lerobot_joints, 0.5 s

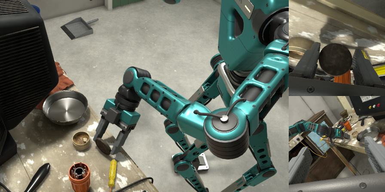R joints 34 42 -7 82 -55 85 -43, 497 -236 255, 13 99 -7, 91 -15 -39, 94. L joints 69 43 -91 103 -142 90 -71, 510 257 30, 42 39 -82, -69 73 0, 58. Torso joints 156. Camera 524 760 721, -15 -70 -70, -99 14 8
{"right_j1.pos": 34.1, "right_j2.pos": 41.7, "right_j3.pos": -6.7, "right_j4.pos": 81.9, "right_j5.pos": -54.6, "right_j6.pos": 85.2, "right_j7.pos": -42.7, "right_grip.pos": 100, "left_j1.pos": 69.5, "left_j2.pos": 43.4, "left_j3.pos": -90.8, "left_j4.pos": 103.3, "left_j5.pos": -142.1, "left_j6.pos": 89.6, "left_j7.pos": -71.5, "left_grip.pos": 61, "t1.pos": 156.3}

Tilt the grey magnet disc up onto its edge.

{"right_j1.pos": 34.1, "right_j2.pos": 41.7, "right_j3.pos": -6.7, "right_j4.pos": 81.9, "right_j5.pos": -54.6, "right_j6.pos": 85.2, "right_j7.pos": -42.7, "right_grip.pos": 100, "left_j1.pos": 69.2, "left_j2.pos": 42.7, "left_j3.pos": -92.1, "left_j4.pos": 104.2, "left_j5.pos": -145.5, "left_j6.pos": 90.9, "left_j7.pos": -69.7, "left_grip.pos": 53, "t1.pos": 156.3}
